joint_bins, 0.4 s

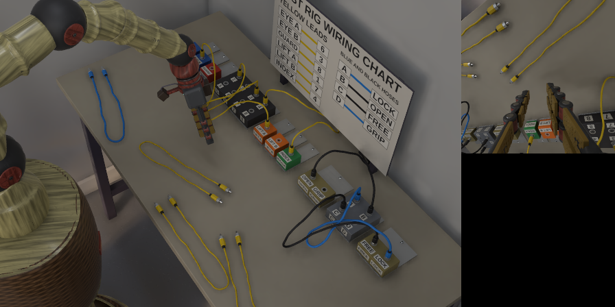R joints -37 0 74 62 -26 44 51, 525 262 129, 21 -23 -95, -5 97 -24, 33. Torso joints 313. Base. Camera 378 -916 1502, 11 62 -78, 99 -17 1

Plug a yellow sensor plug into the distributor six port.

156 127 132 129 155 120 169 63 128 128 128 128
